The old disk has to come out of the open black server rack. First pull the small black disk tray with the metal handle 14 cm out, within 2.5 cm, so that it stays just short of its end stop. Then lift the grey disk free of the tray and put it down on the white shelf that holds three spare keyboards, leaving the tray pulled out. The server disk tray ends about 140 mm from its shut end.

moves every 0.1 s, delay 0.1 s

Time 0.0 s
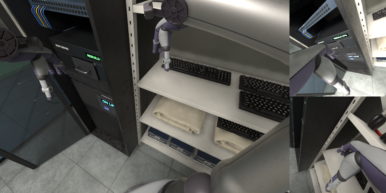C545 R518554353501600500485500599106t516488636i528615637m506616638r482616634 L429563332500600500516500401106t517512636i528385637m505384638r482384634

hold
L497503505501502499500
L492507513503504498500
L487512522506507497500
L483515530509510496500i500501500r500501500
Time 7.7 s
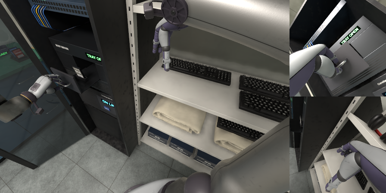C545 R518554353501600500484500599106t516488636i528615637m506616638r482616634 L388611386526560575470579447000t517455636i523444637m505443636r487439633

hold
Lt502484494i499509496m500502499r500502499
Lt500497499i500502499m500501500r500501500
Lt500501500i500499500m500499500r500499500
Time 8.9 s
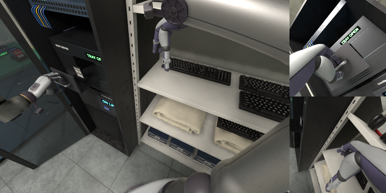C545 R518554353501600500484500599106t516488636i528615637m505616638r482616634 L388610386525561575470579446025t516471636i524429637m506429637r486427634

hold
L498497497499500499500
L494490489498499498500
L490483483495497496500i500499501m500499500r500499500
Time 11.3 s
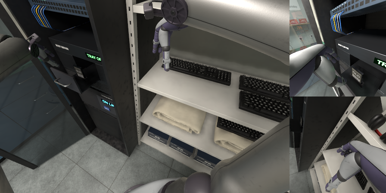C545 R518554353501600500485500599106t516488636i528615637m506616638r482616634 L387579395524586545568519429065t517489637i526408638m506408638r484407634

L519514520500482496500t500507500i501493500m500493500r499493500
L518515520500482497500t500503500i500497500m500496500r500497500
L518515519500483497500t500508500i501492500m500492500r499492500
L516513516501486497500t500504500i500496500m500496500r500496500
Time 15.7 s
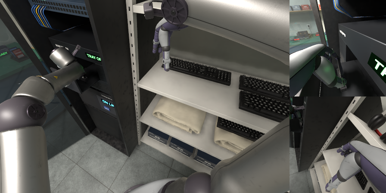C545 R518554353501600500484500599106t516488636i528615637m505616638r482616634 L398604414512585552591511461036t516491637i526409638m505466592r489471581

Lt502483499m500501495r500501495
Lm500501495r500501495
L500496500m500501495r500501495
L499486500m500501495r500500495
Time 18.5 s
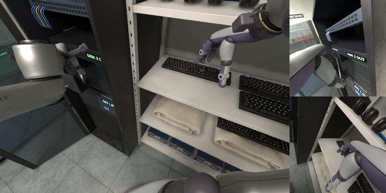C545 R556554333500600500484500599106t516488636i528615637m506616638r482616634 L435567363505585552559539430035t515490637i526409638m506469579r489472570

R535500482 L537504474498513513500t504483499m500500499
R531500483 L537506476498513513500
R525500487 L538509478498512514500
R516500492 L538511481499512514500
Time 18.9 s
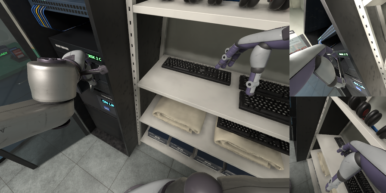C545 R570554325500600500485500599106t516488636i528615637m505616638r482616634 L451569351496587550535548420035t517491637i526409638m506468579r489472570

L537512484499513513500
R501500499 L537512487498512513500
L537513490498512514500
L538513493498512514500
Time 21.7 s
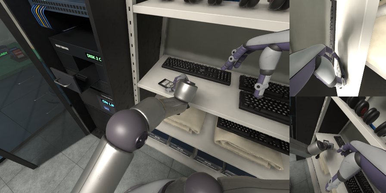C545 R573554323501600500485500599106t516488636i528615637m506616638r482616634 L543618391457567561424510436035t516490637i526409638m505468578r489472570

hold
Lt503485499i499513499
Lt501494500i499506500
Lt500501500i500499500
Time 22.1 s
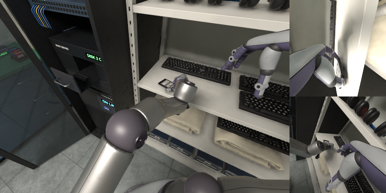C545 R573554323501600500485500599106t516488636i528615637m505616638r482616634 L543618391457567561424510436035t515490637i526409638m506468578r489472570

Li500499500
Lt500502500i500499500
Lt500502500i500498500
Lt500505500i500495500m500500501r500500501
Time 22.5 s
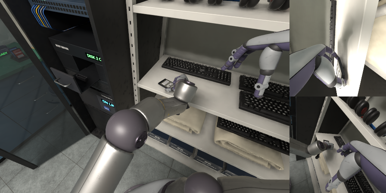C545 R573554323501600500485500599106t516488636i528615637m505616638r482616634 L543618391457567561424510436038t515492637i526407638m505468578r489472570

Lt501511500i501490500m500498510r500499509
Lt501509500m500498513r500499512
Lt502506500m500498513r500499512
Lt502503500m500497510r500498509
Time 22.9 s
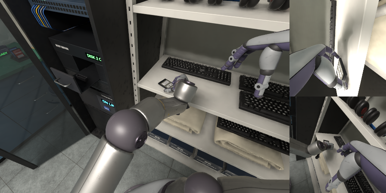C545 R573554323501600500485500599106t516488636i528615637m506616638r482616634 L543618391457567561424510436053t515502637i527398638m506467589r489471580

L500491499m500497507r500498506
L498479496m500498505
L493471486t500499500
L486471474t500497500r500500501
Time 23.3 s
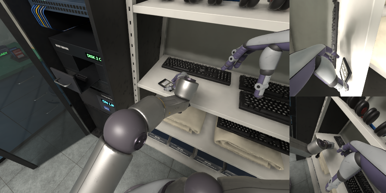C545 R573554323501600500485500599106t516488636i528615637m505616638r482616634 L543612389457567561424510436057t517504637i527397638m506464598r489469587

L480474464
L477480458
L476483456
L477485459
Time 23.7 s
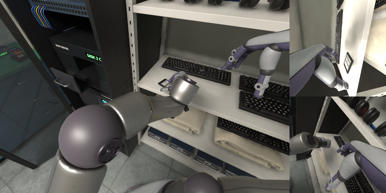C545 R573554323501600500484501599106t516488636i528615637m505616638r482616634 L534601373458567561424510436054t517501637i527397638m505464598r489469588

L482488467
L487492477
L493497488
hold
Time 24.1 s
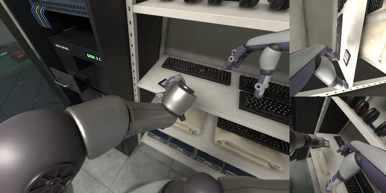C545 R573554323501600500485501599106t516488636i528615637m506616638r482616634 L527597361458567561424510436054t517501637i527397638m505464598r489469588

L500500499
hold
hold
hold
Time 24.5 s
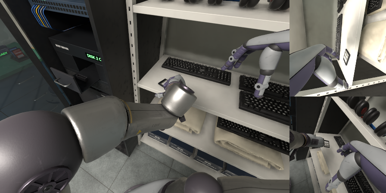C545 R573554323501600500485500599106t516488636i528615637m505616638r482616634 L527596360458567561424510436054t517501637i527397638m506464598r489469588

hold
hold
hold
hold
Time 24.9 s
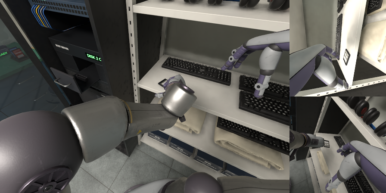C545 R573554323501600500485500599106t516488636i528615637m506616638r482616634 L527596360457567561424510436054t517501637i527397638m506464598r489469588

hold
hold
hold
hold
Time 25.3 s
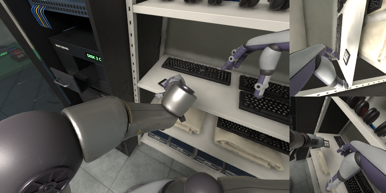C545 R573554323501600500485500599106t516488636i528615637m505616638r482616634 L527596360457567561424510436054t517501637i527397638m506464598r489469588

hold
hold
hold
hold
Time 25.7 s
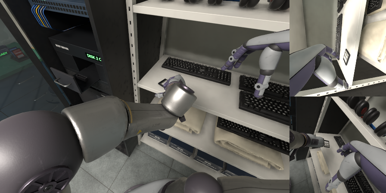C545 R573554323501600500485500599106t516488636i528615637m505616638r482616634 L527596360457567561424510436054t517501637i527397638m506464598r489469588

done
